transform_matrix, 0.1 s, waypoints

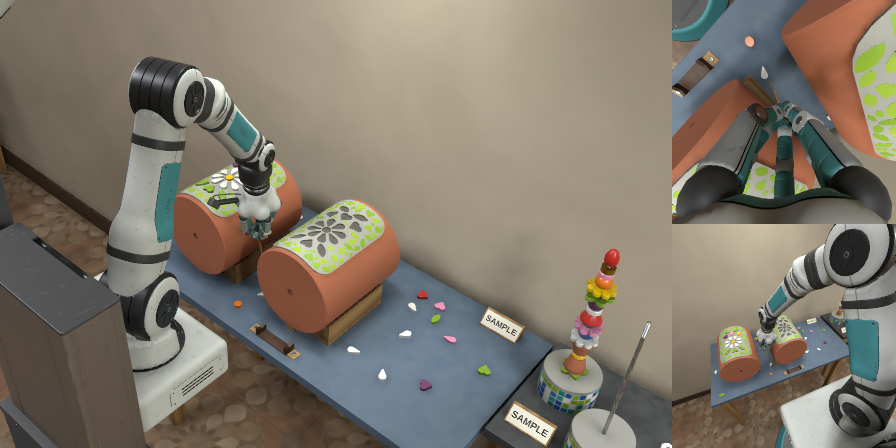R 518 169 188, 13 10 -99, 99 -1 13, 0, tips 0 -9 148, 8 -5 151, 7 3 149, -1 4 149, -6 -3 146. Base. Camera -465 -842 1298, 62 49 -61, 65 -76 4
matrix: -0.008 0.991 0.134 0.518 0.995 -0.006 0.104 0.169 0.104 0.134 -0.985 0.188; gripper: 0.000; thumb: 0.000 -0.009 0.148; index: 0.008 -0.005 0.151; middle: 0.007 0.003 0.149; ring: -0.001 0.004 0.149; little: -0.006 -0.003 0.146
base: 0.000 0.000 0.000

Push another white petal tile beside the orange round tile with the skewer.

matrix: -0.007 0.991 0.134 0.497 0.994 -0.007 0.106 0.165 0.106 0.134 -0.985 0.188; gripper: 0.010; thumb: 0.002 0.007 0.138; index: -0.009 0.004 0.141; middle: -0.007 -0.016 0.134; ring: 0.003 -0.014 0.140; little: 0.009 0.003 0.136
base: 0.000 -0.001 0.000
